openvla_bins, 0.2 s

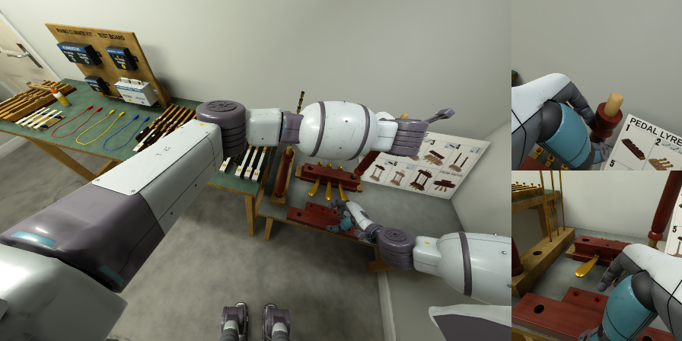R 317 195 717, -43 37 82, 30 -80 51, 47, tips 22 12 153, 22 104 155, 9 54 93. L 492 -133 631, 69 23 69, 32 76 -57, 10, tips 22 -37 153, 24 -79 154, 9 -56 79. Base. Camera 790, 0 -59 -81

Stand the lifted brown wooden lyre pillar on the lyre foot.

128 128 128 128 128 128 101 128 128 128 128 128 128 128 128 128 128 128 128 128 128 128 0 128 128 128 128 128 128 128 128 128 128 128 128
